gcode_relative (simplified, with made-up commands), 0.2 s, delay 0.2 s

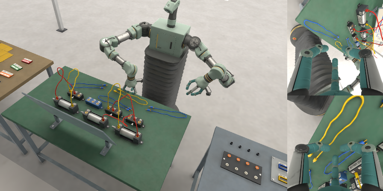R 436 -120 83, 0 0 -100, 99 13 0, 27, tips 0 -22 132, 19 11 132, -18 11 132. L 426 330 303, 19 -51 -84, 96 -10 27, 41, tips 0 29 147, 25 -14 147, -24 -14 147. Base. Camera 1453 440 1234, -64 -28 -71, -45 89 6

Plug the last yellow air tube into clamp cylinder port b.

T1 G91 G1 X0.2 Y-0.9 Z-23.3 A0.0 B0.0 C0.0 S27.6
T2 G91 G1 X0.0 Y0.0 Z0.0 A0.0 B0.0 C0.0 S41.0
